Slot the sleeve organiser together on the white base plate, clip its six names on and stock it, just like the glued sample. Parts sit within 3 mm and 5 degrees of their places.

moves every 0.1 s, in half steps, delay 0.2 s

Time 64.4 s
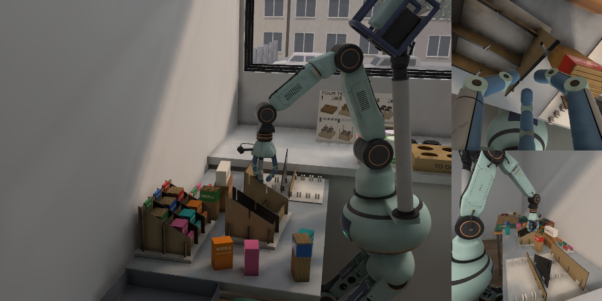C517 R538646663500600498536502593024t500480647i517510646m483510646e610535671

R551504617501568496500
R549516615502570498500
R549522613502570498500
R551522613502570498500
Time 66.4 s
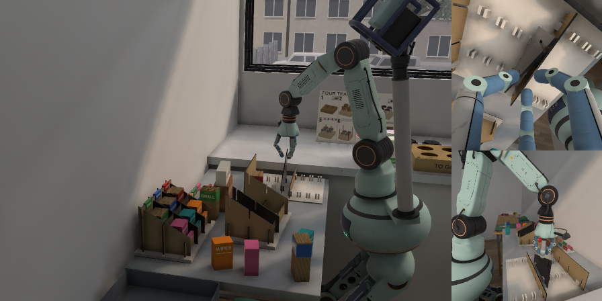C517 R570648735500600500597500477024t500480646i517510646m483510646e617534683

R498528500
R498514500
hold
hold
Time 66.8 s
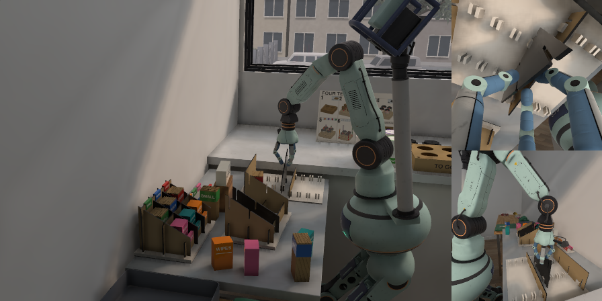C517 R570656735501600500597499477024t500480646i517510646m483510646e612536687

Rt500505500i496498500m504498500
hold
Rt500505500m504498500
Rt500505500i496498500m504497500
Rt500505500i496498500m504497500
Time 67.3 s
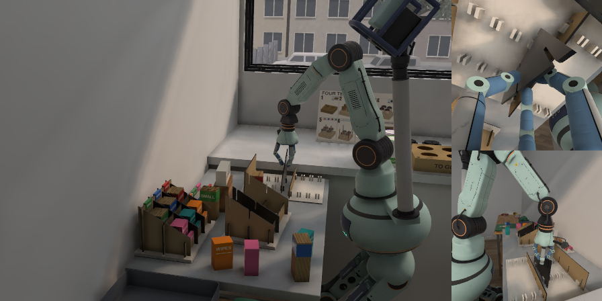C517 R570657735501600500597499477018t500483646i515509646m485509647e612536687

Rt500505500i496498500m504497500
Rt500505500i496497500m505497500
Rt500499500i496497500m500500499
Ri496497500
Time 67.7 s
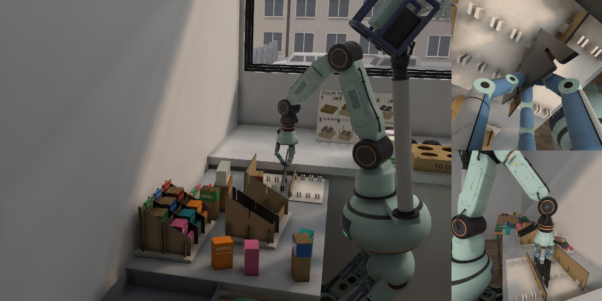C517 R570657735501600500597499477010t500488647i512507646m489507647e612536687

Rt500499499i495496499m499500499
Rt500502499i497497499
Rt500511495i489493493m511494494
Rt500519490i480488484m521488486
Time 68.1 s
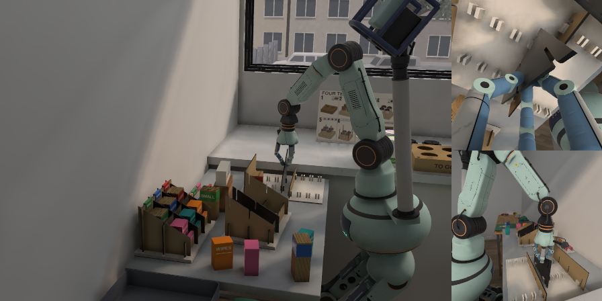C517 R570657735501600500597499477007t500487647i507505647m490506646e612536687

Rt500524485i474484477m526485479
R500498500m524485481
R500488500t500522486
R500476500
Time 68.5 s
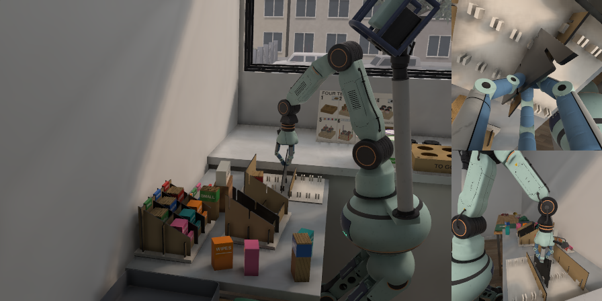C517 R570658735501600500597499477000t500490646i504504645m494504644e612536687

R502462500
R499450494500498500500
R485438462500488500500
R468432425500478500500
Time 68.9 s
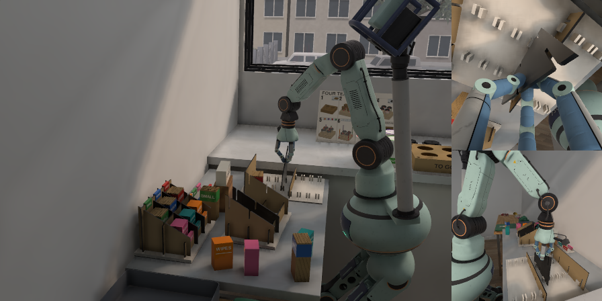C517 R570653735501600500597499477000t500490646i504504645m494504644e615535685

R459432398500470500500
R453438385498464500500
R451440381498458500500
R451442383498454500500
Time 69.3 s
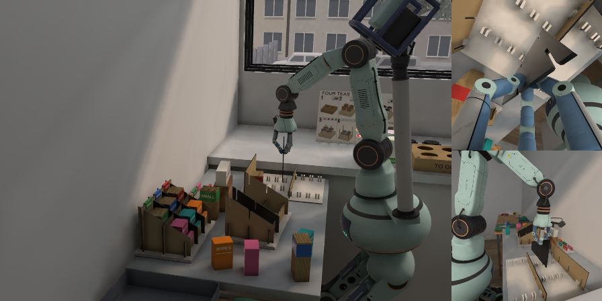C517 R564639721501600501600499491000t500490646i504504645m494504644e623532675

R453442383498452500500
R453442381498452500500
R450440379498448500500
R451442381498448500500
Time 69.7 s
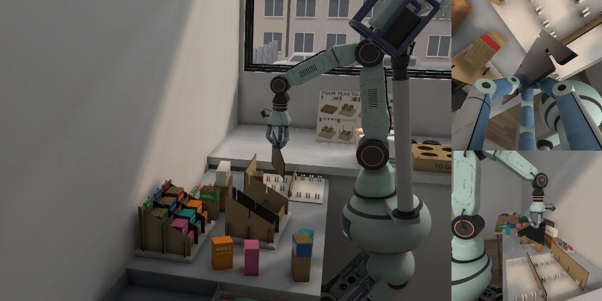C517 R555628700501600501598499519000t500490646i504504645m494504644e631530672

R448440380496448501500
R451444381496448499500
R450456377498448498500
R450480379498452500500
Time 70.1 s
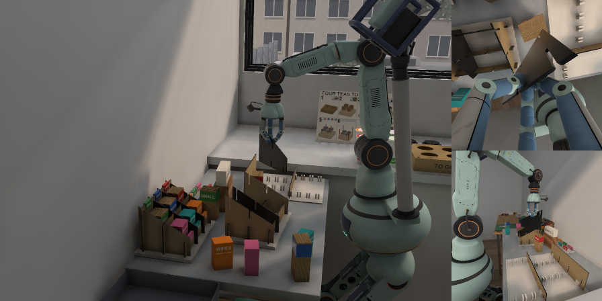C517 R543613671500600501581499558000t500490646i504504645m494504644e628531672

R457536403498456500500
R469592431498456500500
R484624466498462500500
R494628487498468500500
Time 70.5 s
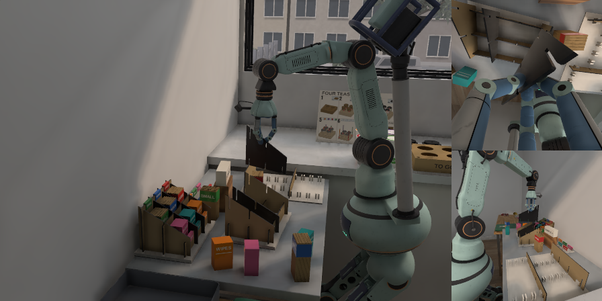C517 R534610647500600502555498583000t500490646i504504645m494504644e616533669

R498602498498476502500
R500570500498486502500
R500536502498494500500
R500512500500498500500
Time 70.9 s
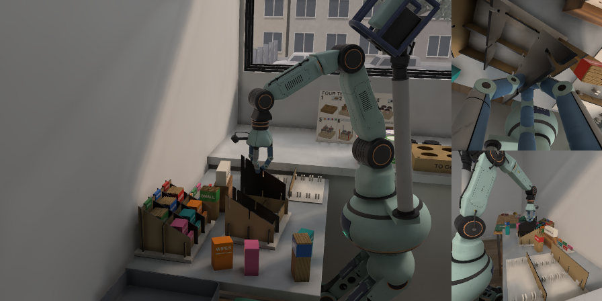C517 R532633642501600501536499593000t500490646i504504645m494504644e607537666

R500500500
hold
hold
hold
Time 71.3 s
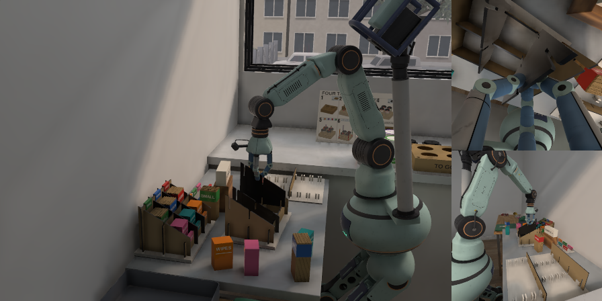C517 R531640643500600501531499595000t500490646i504504645m494504644e605537666

R496506501498500500500
R494516501496500499500
R494534501
R498550500
R500558500
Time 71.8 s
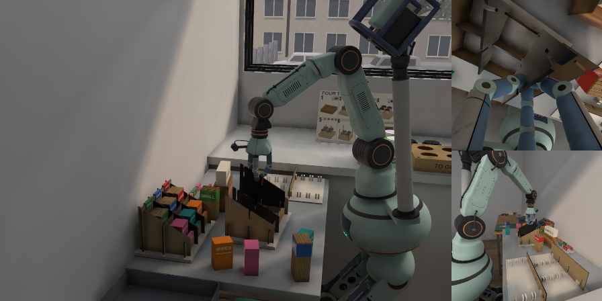C517 R531641643500600500531500595000t500490646i504504645m494504644e604538666

R500556500
R500542500
R502526500
R502510500
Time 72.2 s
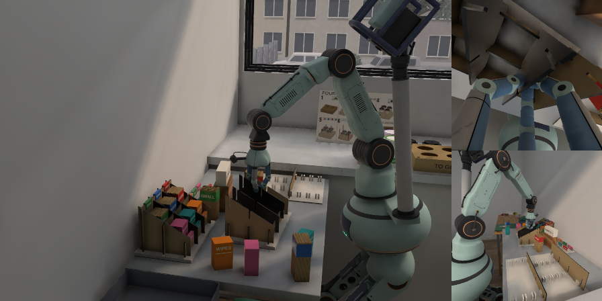C517 R530653643501600499531501595000t500490646i504504645m494504644e599541664

R500502500
hold
hold
Rt500511494i487491491m512492492
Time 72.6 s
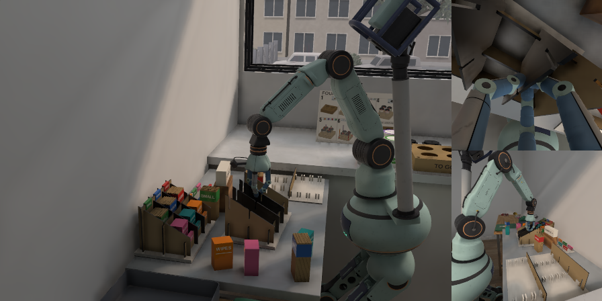C517 R531656643501600499531501595000t500490646i505504646m494504644e597541664

R500500500t500501500i499500500m501500500
Rt500498500i502501500m498501500
Rt500496500i503502500m497502500
Rt500494499i508504499m495502500
Rt500493500i508503500m494502501
Rt500497501
Ri504501501m496502501
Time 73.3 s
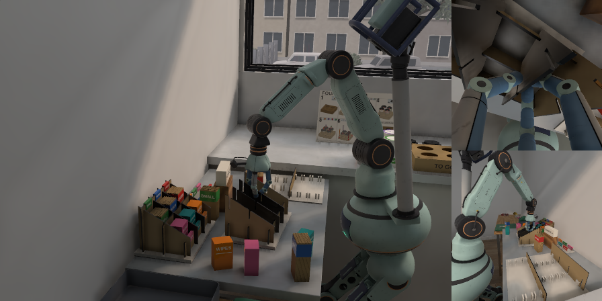C517 R531656643501600499531501595008t500485646i508507646m491506645e597541664

R500488500t500498500i504502501m495503501
R500464500m496502501
R508440513500490500500
R519422538500476500500
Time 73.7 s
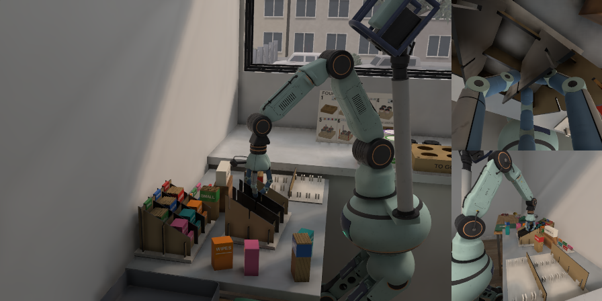C517 R531654643501600499531501595021t500481647i516510646m484509646e598541664

R535438568500462500500i501500500
R551482596500450500500
R557516612502444500500
R557528612502440502500
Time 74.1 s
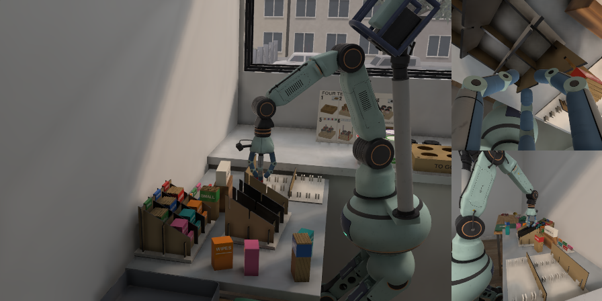C517 R535641650500600499515501599024t500480646i517510647m483510647e608536668

R556528610502438502500
R554526604502438500500
R551526600504440499500
R549526599504442499500
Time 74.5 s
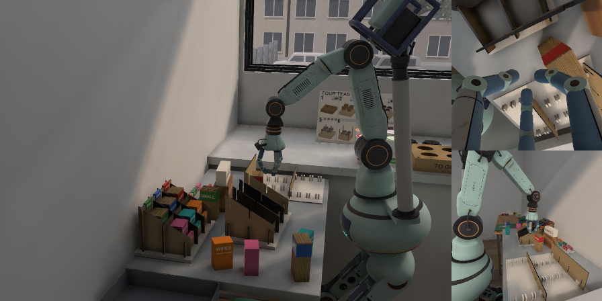C517 R547646674500600498472502596024t500479646i518510647m483510647e618533673

R549526599504442499500
R551526598502442500500
R549526599502444500500
R551526602504446499500
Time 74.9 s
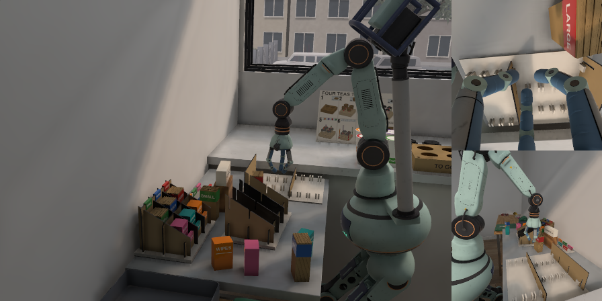C517 R559652698500600499430501571024t500479646i518510647m483510647e621532674

R551526602504450499500
R554528606504454499500
R546534589502462500500
R527540553502474498500
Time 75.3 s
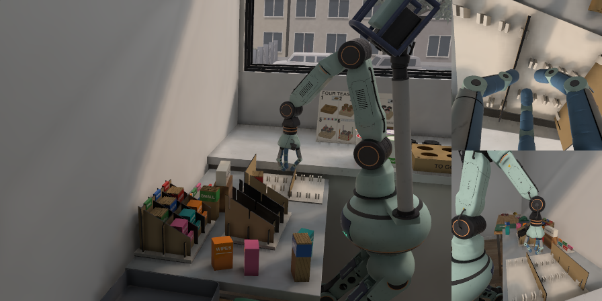C517 R570657719499600499408500539024t500479646i518510647m483510647e619533679

R511536525504486498500
R503518508
hold
hold
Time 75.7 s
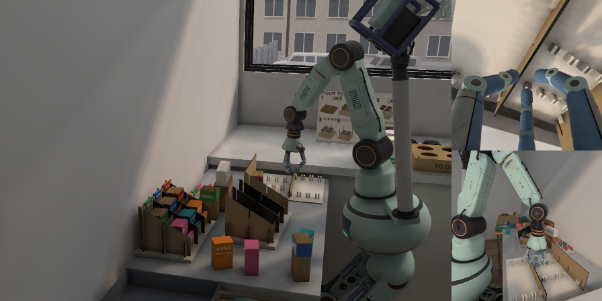C517 R575664729500600499403500524024t500479646i518510647m483510647e613535686

R500500500500500500500
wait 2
R500510500
R502522500
R502532498498500498500
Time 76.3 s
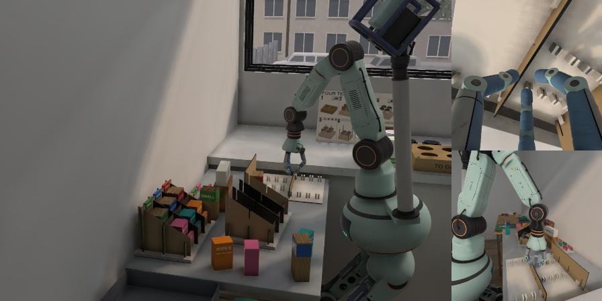C517 R575664729500600500403500524024t500479646i518510647m483510647e613536686

R500536498
R500530500
R502520500
R502510500
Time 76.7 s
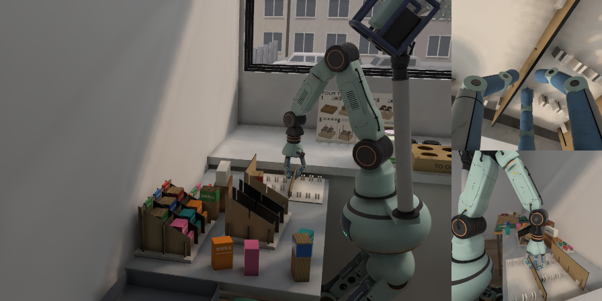C517 R576670729501600499403501524024t500479646i518510647m483510647e609538690

hold
hold
hold
Rt500505500i495497500m504498500
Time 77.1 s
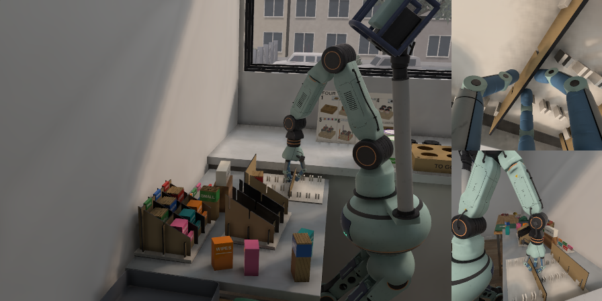C517 R576673729501600499403501524024t500479646i518510647m483510647e607539692

hold
Rt500505500i495497500m504498500
Rt500505500i495497500m505497500
Rt500505500i495497500
Rt500505500i495497500m505497500
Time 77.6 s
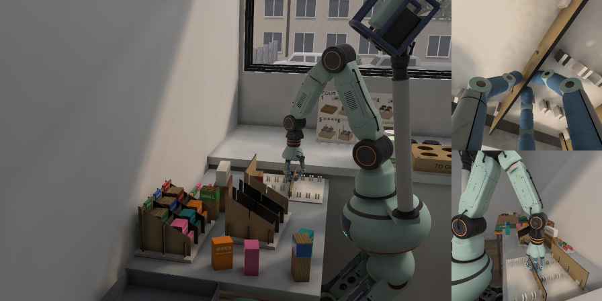C517 R576673729501600499403501524014t500485646i513507647m486508647e607539692

Rt500505500i495497500m505497500
Rt500499500i494496500m505497500
Rt500505497i494495496m506496496
Rt500515492i484489488m515490489
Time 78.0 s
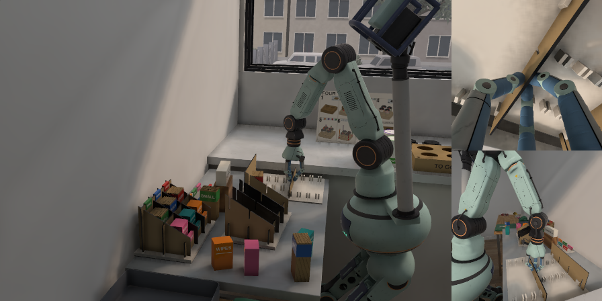C517 R576673729501600499403501524005t500489648i508506648m491506647e607539692

Rt500523486i476485479m524486480
Rt500524485i475484478m525485478
R500494500t500524485i474484477
R500482500t500523486
